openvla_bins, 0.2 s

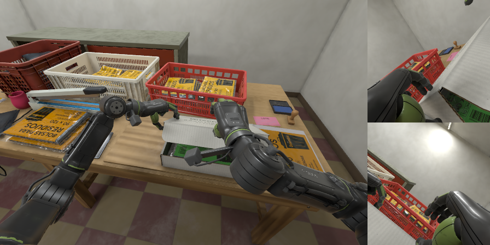R 93 -4 468, -4 13 99, -3 -99 12, 43, tips 15 18 125, 21 75 125, 4 76 125, -13 76 121, -27 78 109. L -56 -2 630, 41 58 70, -70 70 -17, 53, tips 15 -13 124, 24 -81 125, 6 -80 125, -10 -41 65, -21 -40 59. Base. Head 10 40. Camera 1345, 0 -76 -64

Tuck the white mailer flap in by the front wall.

108 142 137 131 128 128 113 128 128 128 128 128 128 128 128 128 128 128 128 128 128 128 128 128 128 128 128 128 134 128 128 128 128 128 128 128 128 128 128 128 128 128 128 128 128 128 128 128 128
